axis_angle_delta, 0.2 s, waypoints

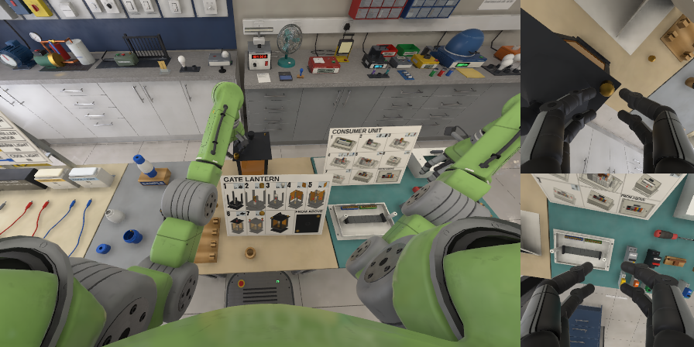R 403 -607 312, 0 1 -100, 19 -98 0, 39, tips 18 -27 147, 18 28 146, -18 28 146, -18 -28 146. L 590 86 257, 9 7 -99, -60 80 0, 32, tips 19 24 146, 18 -24 147, -18 -24 147, -18 25 147. Base. Head -2 56. Camera 105 -6 800, 55 -2 -83, -4 -100 0

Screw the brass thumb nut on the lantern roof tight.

right position: 0.0 0.0 0.0; gripper: 3.9; middle: 0.0 0.0 0.0; ring: 0.0 0.1 0.0
left position: -0.6 0.5 -0.1; rotation: 0.00 0.00 1.00 29.6; gripper: 3.2; thumb: 0.0 0.0 0.0; index: 0.0 0.0 0.0; middle: 0.0 0.0 0.0; ring: 0.0 -0.1 0.0
base: 0.0 0.0 0.0
